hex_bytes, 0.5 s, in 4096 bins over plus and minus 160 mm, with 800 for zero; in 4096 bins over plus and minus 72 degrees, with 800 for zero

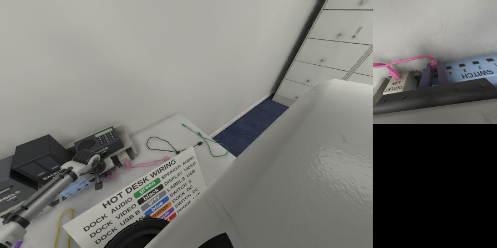R -413 637 295, -16 97 19, -76 0 -65, 13. Base. Head -40 43. Camera 667, 0 68 73, 100 0 0

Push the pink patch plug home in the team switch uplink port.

7EF80C8147F97FA7FEC5C800800800800800
